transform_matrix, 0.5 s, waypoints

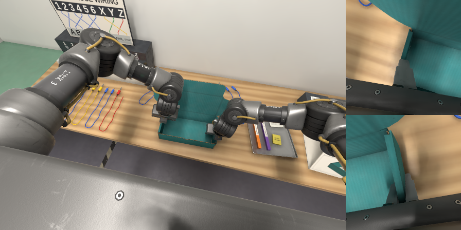R 488 -132 25, 31 0 -95, 1 -100 0, 9. L 487 137 90, 24 18 -95, 6 -98 -17, 0. Base. Camera 114 13 743, 52 10 -85, 20 -98 0
right matrix: 0.951 0.011 0.310 0.488 0.011 -1.000 0.001 -0.132 0.310 0.002 -0.951 0.025; gripper: 0.009
left matrix: 0.968 0.060 0.243 0.487 0.015 -0.983 0.182 0.137 0.250 -0.173 -0.953 0.090; gripper: 0.000
base: 0.000 0.000 0.000

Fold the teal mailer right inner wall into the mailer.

right matrix: 0.955 0.023 0.294 0.487 0.022 -1.000 0.006 -0.135 0.294 0.000 -0.956 0.027; gripper: 0.007
left matrix: 0.969 0.059 0.239 0.489 0.016 -0.984 0.176 0.137 0.246 -0.167 -0.955 0.082
base: 0.000 0.000 0.001
